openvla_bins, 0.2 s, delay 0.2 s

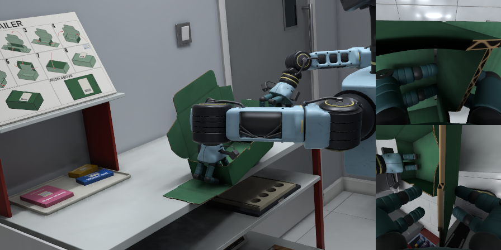R 258 -7 1638, -44 89 -13, 57 39 72, 42, tips 19 -29 113, 19 29 113, -19 29 113, -19 -29 113. L 76 179 1547, 5 95 30, -64 26 -73, 0, tips 18 7 108, 19 -7 106, -19 -7 108, -19 8 109. Base. Camera 1412, -11 -96 -25

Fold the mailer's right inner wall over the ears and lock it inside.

140 119 169 143 139 149 95 128 128 128 128 128 128 128 128 128 128 128 128 128 128 128 128 128 128 0 128 128 128 128 128 128 128 128 128 128 128 128 128 128 128
